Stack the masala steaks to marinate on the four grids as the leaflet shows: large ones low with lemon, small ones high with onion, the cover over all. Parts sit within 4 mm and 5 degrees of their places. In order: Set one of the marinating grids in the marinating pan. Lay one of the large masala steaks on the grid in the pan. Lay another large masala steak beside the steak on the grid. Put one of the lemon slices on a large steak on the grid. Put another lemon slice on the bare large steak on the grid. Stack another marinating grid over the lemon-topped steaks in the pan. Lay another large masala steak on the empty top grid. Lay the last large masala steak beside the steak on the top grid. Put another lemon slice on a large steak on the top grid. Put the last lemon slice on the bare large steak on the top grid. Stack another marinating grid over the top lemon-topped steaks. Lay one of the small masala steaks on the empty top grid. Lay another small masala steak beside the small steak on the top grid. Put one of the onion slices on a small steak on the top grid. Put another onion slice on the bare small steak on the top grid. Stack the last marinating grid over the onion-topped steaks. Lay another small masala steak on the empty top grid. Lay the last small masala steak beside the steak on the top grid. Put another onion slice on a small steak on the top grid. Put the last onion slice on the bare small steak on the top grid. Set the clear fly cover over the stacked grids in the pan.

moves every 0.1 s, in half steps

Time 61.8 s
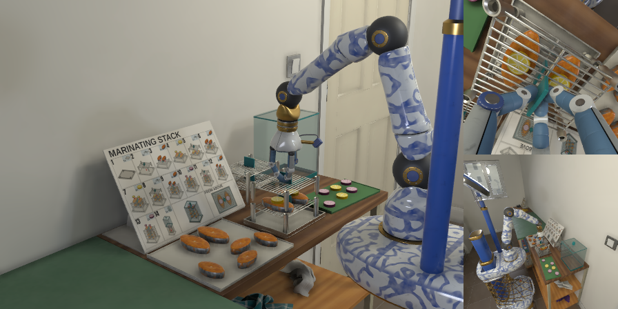C518 R538641636496600505434501425000t500488646i505503646m495503646e594534590

R500516500
R503512499
R500512500
R500512500
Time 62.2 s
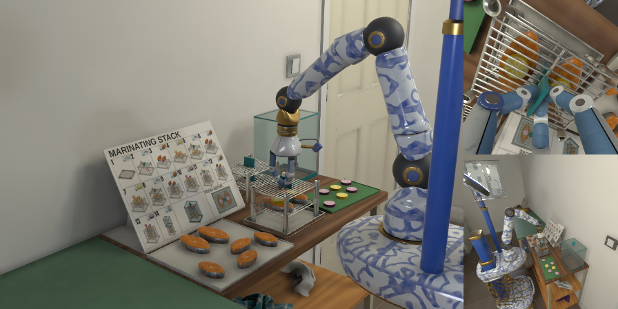C518 R538644636497600505434501425000t500488646i505503646m495503646e592535591

R502508501
R502504501
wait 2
Rt500515492i481489486m519489486
R500498500t500505498i493496496m507496496
R500496500t500499500i501500500m499500500
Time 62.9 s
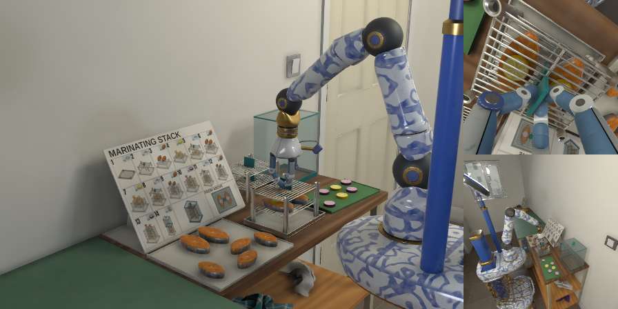C518 R538645636496600505434501425000t500488646i505503646m495503646e592535591

R500492500t500499500i501500500m499501500
R500474500t500499499i501501499m499501499
R493458497t500499499i501501499m499501499
R467458481t500495499i506503499m494503499
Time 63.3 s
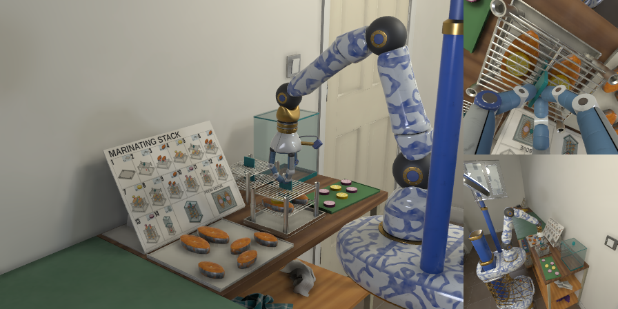C518 R538640636496600505434501425006t500485646i508505646m493505646e594534590

R440470464498498499500t500488500i512507500m488506500
R421494451497498497500t500484501i517509501m483509501e453512492
R417516446497498497500t500482501i518510501m482510501
R415530446498498499500t500482500i518510501m482510501
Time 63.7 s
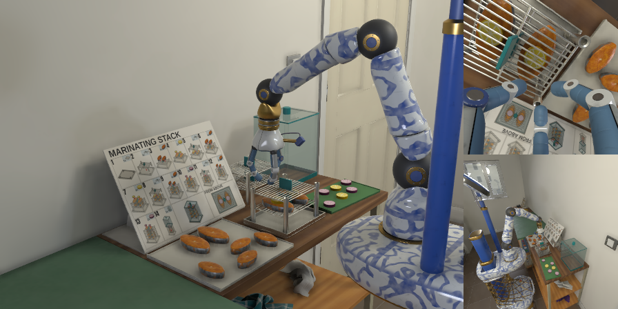C518 R523637627498600504435502424039t500469647i522513646m478513646e586537589

R416536448497498501500t500482500i518510500m482510500
R417538446497498501500m486508500
R418536449498498499500t500494500i508505500
R418536449498498499500t500499500
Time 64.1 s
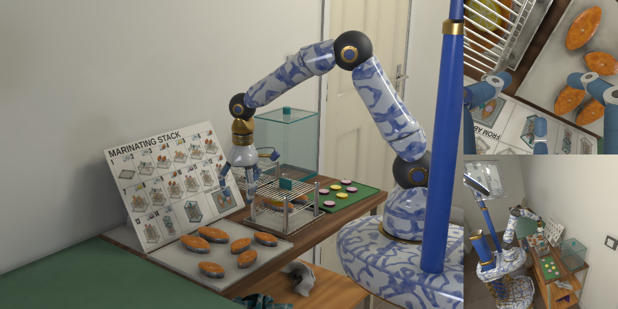C518 R505645616499600502436501423076t500452647i539522647m461523646e571544588

R416538448496498500500i502501500
R420542448
R429544454
R447548467499498502500
